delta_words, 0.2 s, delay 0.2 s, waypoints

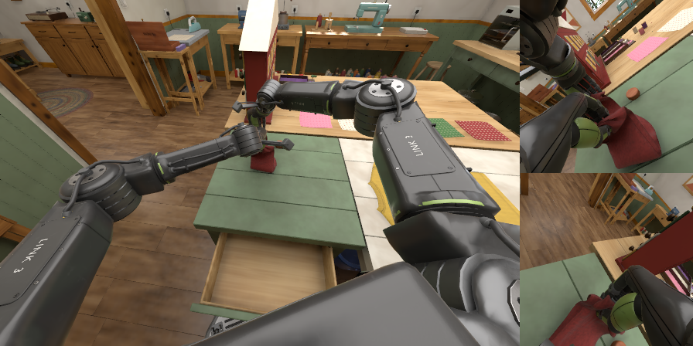R -21 434 603, 1 100 -2, -39 3 92, 0, tips 15 33 124, 22 47 125, 3 46 125, -12 47 121, -28 49 109. L 1 427 483, 3 97 26, -12 26 -96, 1, tips 15 -52 121, 22 -69 125, 4 -67 125, -13 -64 122, -27 -66 109. Base. Head -18 49. Camera 1305, 0 75 66, 100 0 0

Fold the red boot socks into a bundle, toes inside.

R near 1 tipaway 0t505538481i496479488m503490494r500501500l500500500 L left 1 down 39 away 38 tipaway 3 ccw 5 tipright 1 close 1t506472482i498518494m501510496r500499499l500499500 B500500500
